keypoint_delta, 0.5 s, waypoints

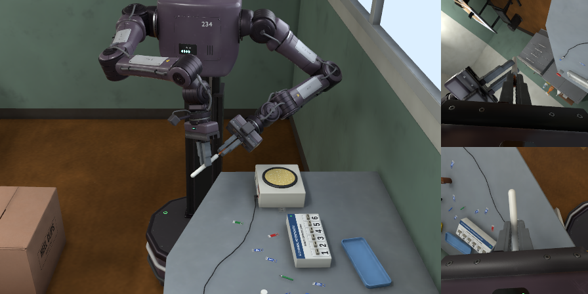R -32 839 1291, 13 94 -31, -61 33 72, 10. L 21 830 1339, -68 24 -69, 68 54 -49, 4. Base. Camera 1056, 1 52 85, 100 -2 0

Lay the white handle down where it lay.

R500500500493503507506496492 L502499501485506517514495484 B500500500
